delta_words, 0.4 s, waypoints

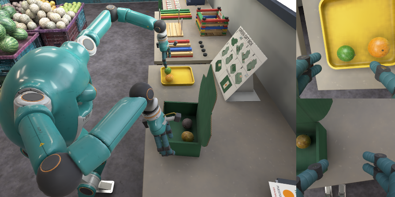R 52 609 499, 37 93 -4, -13 1 -99, 59, tips 0 -39 145, 12 38 147, -12 38 146. L 92 681 1222, 19 98 10, -20 14 -97, 85, tips 0 51 145, 12 -50 147, -12 -50 146. Base. Camera 790, -2 63 78, 100 4 0

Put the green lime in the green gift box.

R right 0 open 1t500500500i500500501m500500500 L right 3 down 6 away 8 tipaway 0 open 1t500500499i500500500m500500500 B500500500
